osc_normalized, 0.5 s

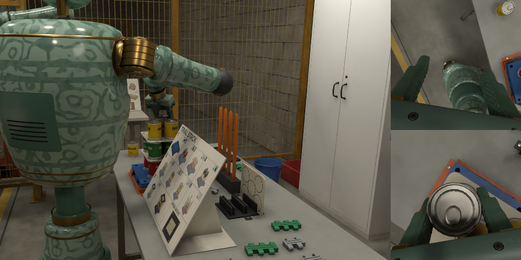R 427 -175 236, 41 -8 -91, -19 -98 0, 52. L 438 260 465, 21 0 -98, 4 -100 0, 66. Base. Camera -993 -702 563, 94 26 -23, 27 -96 1

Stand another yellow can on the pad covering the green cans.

[-0.001, 0.003, -0.007, 0.000, 0.000, 0.000, -0.26, 0.000, 0.000, 0.000, 0.000, 0.000, 0.000, -0.19, 0.000, 0.000, 0.000]
